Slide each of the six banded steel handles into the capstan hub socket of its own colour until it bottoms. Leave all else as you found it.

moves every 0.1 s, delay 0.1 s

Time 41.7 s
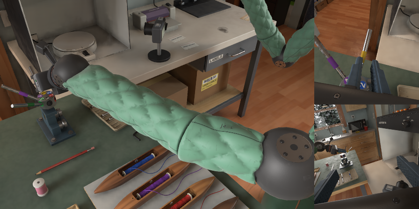C539 R532579535408507462462498593110e659675556 L417621424437554555570510571017e556589320

L533504506501484481500
L532505509501480480500
R501499500 L530507509501479481500
L530506509501478482500
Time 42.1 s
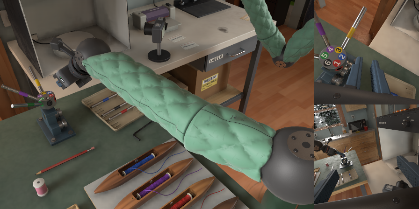C539 R532579535408507462462498593110e659675556 L430624427440570540549492587017e555584318

L530507509500477482500e492491519
L530508510499477484500
R501498498 L529507510499476486500
L529508510499475487500
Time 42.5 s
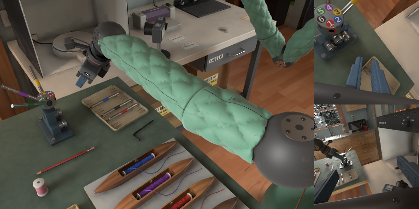C539 R532579535408507462462498593110e659675556 L442628431448583520514485598017e553581323

L530508511498474488500
L529510510497473490500
L529511510496473491500
L528513509496473493500
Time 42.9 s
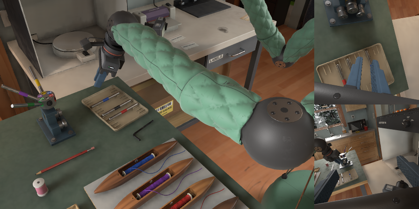C539 R532579535408507462462498593110e659675556 L454632436457590499473489596017e550581333

L527514508495473494500
R502498499 L525516507495474496500
L524517507495477498500
L519518504496483499500
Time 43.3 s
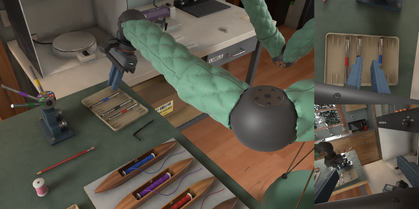C539 R532580535408507462462498593110e659675556 L464639439467592478440497580017e549584343

L513518500497489499500
L506516498
L501511497500498500500
R501498499 L499504497
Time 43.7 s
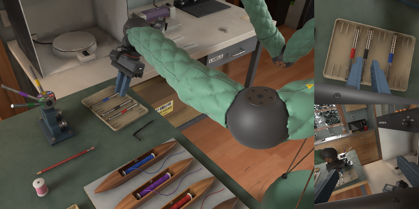C539 R532579535408507462462498593110e659675556 L467647439470591472432500573017e549587346

L500500499500500500500
hold
hold
hold
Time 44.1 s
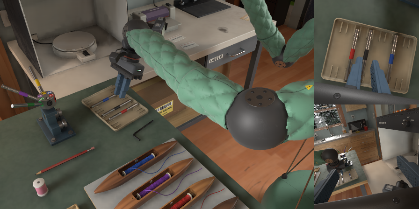C539 R532579535408507462462498593110e659675556 L467647439470591472432500573017e549588346

hold
hold
L500498498
hold
L501498499
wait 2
L500503497
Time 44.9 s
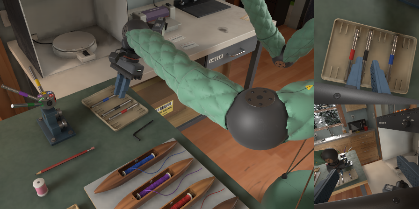C539 R532579535408507462462498593110e659675556 L467647439470591472432500573017e549587346

L498509496
L496515494
L495517493
L496516493
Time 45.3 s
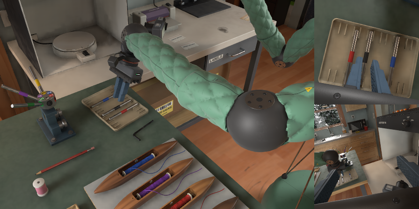C539 R532579535408507462462498593110e659675556 L465652438470591472432500573017e550590346

L497513495
L498508496
L499504498
L500501498
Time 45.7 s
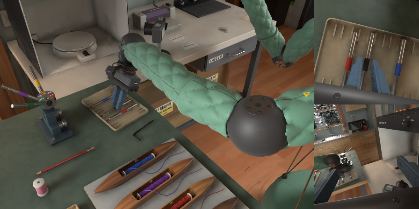C539 R532579535408507462462498593110e659675556 L463657436470591472432500573017e550592346

L501500499
L501499499500501500483
hold
hold
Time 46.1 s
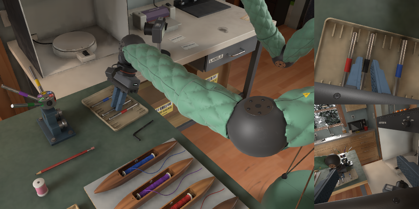C539 R532579535408507462462498593110e659675556 L463658436470591472432500574009e550593346

hold
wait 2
L500489498
L499479496
L495469489499506500500
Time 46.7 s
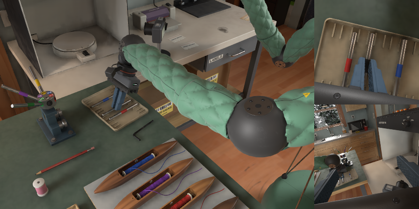C539 R532580535408507462462498593110e659675556 L463656435470591472432500574009e550591345

L491467482497514500500
L488469477496521499500
L487474475494526498500
L488479476492527497500
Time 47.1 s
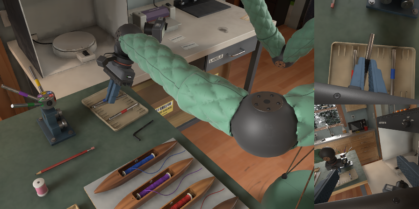C539 R532579535408507462462498593110e659675556 L459643428465590476451504587009e550582336

L488480476491527497500
L489480477491527495500
L488479475490527493500
L488479475490527492500
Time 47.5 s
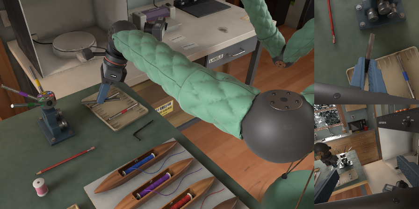C539 R532579535408507462462498593110e659675556 L453636418461590479490519598009e551573328

L489480476490526490500
L489481477490525488500
L489482478491524487500
L488482478491524486500
